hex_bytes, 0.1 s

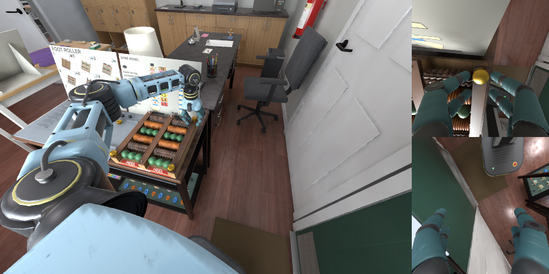R 396 287 -22, 0 100 0, -74 0 67, 112, tips 19 -66 131, 19 66 131, -19 66 131, -19 -66 131. L -61 478 523, 0 100 -1, 98 0 -18, 33, tips 19 25 131, 19 -25 131, -19 -24 131, -19 24 131. Base. Head 33 49. Camera 550, 0 75 66, 100 0 0

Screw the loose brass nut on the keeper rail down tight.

8008008008008008000008008008008008008008008008008008008008098337FB7E17AE54FB2D800800800800800800800800800800800800800800800800800
